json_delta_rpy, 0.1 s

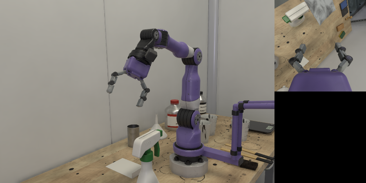R 335 -6 1238, 56 0 -83, 74 -46 50, 82. Camera 785 449 1372, -73 -66 -17, -67 75 -3

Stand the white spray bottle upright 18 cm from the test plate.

{"arm": {"position": {"x": 4.0, "y": 14.1, "z": -4.6}, "rotation": {"roll": 5.1, "pitch": 1.0, "yaw": -7.7}}}
